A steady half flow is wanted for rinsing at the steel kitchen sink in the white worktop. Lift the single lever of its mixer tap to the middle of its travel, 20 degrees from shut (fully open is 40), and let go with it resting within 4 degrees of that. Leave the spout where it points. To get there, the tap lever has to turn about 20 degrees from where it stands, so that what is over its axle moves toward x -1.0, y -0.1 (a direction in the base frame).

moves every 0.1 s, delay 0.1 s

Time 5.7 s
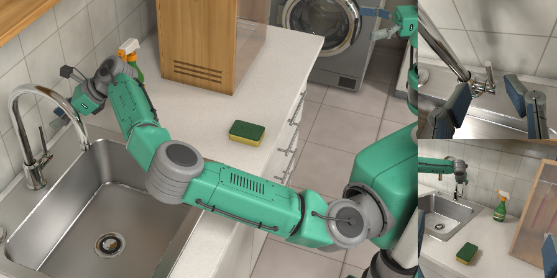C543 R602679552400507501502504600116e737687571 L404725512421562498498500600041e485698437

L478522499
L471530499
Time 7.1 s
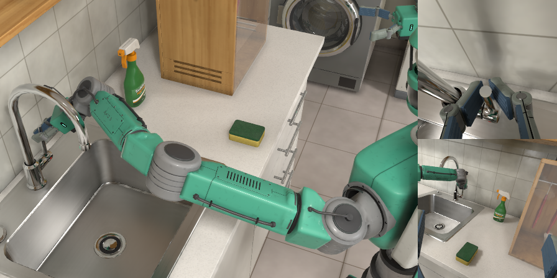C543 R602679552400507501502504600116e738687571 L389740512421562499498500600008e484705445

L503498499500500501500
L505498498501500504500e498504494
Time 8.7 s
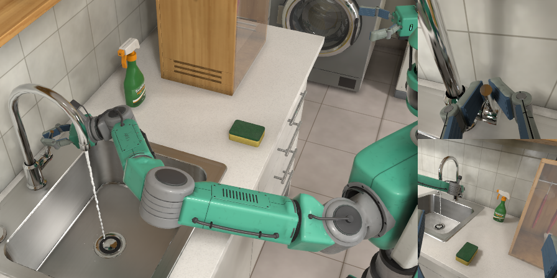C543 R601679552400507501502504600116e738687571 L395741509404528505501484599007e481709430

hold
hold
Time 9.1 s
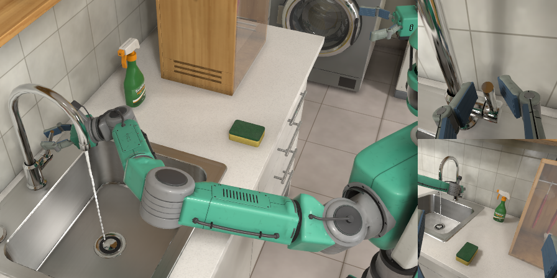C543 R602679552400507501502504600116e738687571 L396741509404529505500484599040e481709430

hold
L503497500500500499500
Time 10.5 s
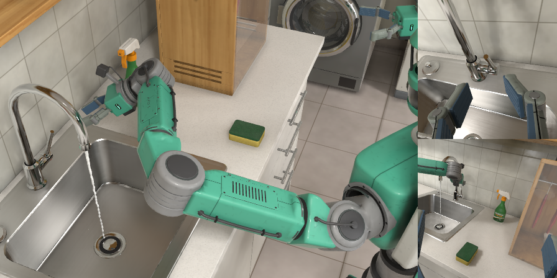C543 R602679552400507501502504600116e737687571 L423721510416553498497500600040e485696427

hold
hold
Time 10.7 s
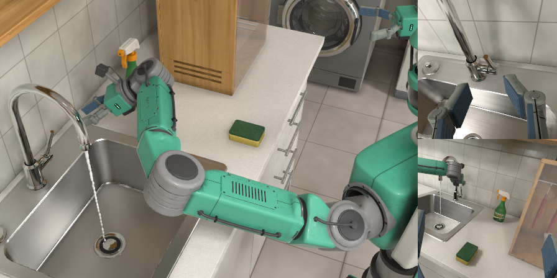C543 R602679552400507501502504600116e737687571 L423721510416554498497500600040e485696427

hold
hold
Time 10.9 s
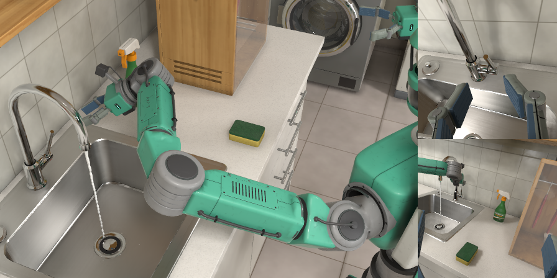C543 R602679552400507501502504600116e737687571 L423721510416554498497500600040e485696427

hold
hold
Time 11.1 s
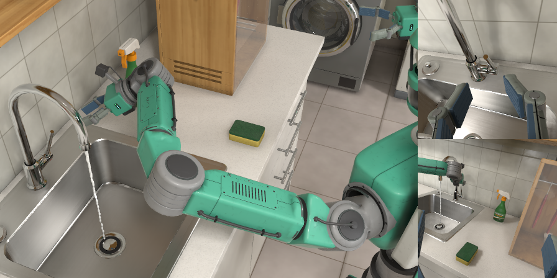C543 R602679552400507501502504600116e737687571 L423721510416554498497500600040e485696427

hold
hold
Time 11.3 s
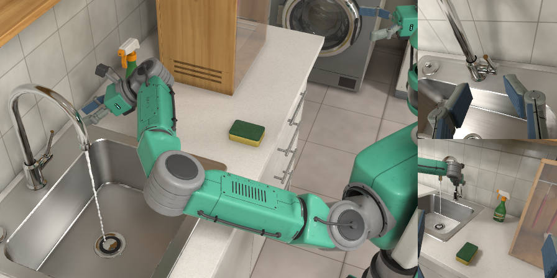C543 R602679552400507501502504600116e737687571 L423721510416554498497500600040e485696427

hold
hold
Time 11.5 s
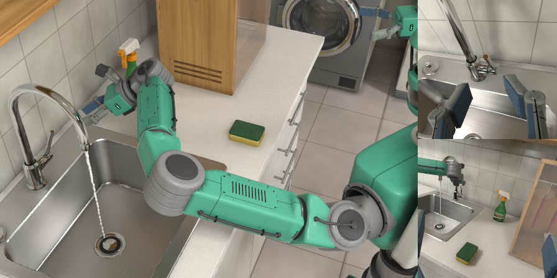C543 R602679552400507501502504600116e737687571 L423721510416554498497500600040e485696427

hold
hold
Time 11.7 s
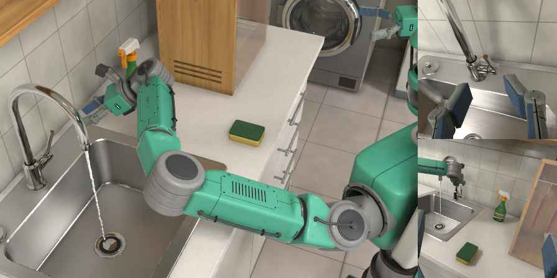C543 R602679552400507501502504600116e737687571 L423721510416554498497500600040e485696427

hold
hold
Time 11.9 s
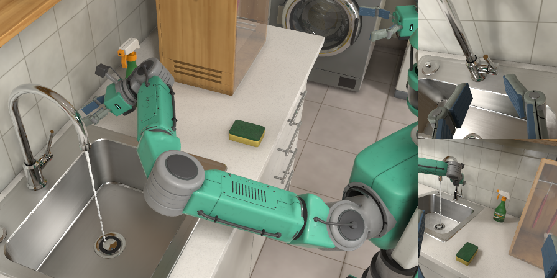C543 R602679552400507501502504600116e737687571 L423721510416554498497500600040e485696427

done
